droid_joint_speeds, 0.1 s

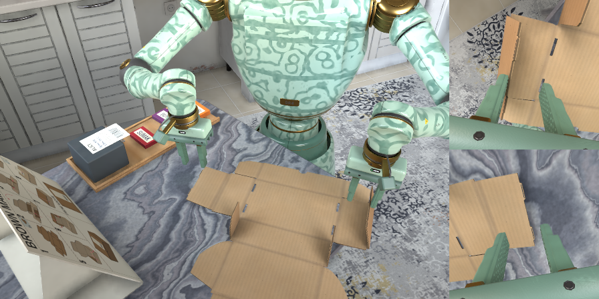R joints 67 36 -50 106 119 -137 111, 511 -185 85, 1 8 -100, -8 -99 -8, 40. L joints 67 37 -46 98 117 -136 92, 543 221 84, 1 -8 -100, -9 -99 8, 40. Torso joints 212. Base. Camera 1196 124 752, -72 -24 -65, -28 96 -5

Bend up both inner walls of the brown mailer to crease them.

[-0.09, -0.02, 0.04, -0.05, -0.12, 0.04, -0.11, 0.64, -0.25, 0.04, 0.17, -0.08, -0.28, 0.13, -0.34, 0.64, 0.000, 0.000, 0.000, 0.00]
